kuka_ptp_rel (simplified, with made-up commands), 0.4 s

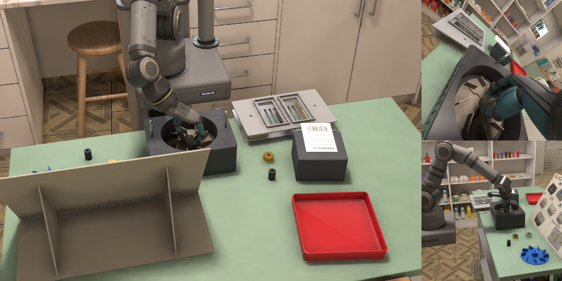R joints 22 20 8 108 44 51 -106, 472 0 844, 1 -1 -100, 46 89 0, 19, tips 13 23 104, 20 54 105, 5 55 105. Torso joints 444. Base. Camera 1562 -183 1748, -75 16 -64, 22 98 0

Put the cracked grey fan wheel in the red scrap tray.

PTP_REL {A1 -0.23, A2 -2.55, A3 -0.35, A4 -1.25, A5 -1.46, A6 2.91, A7 3.01}
GRIP(3.9)
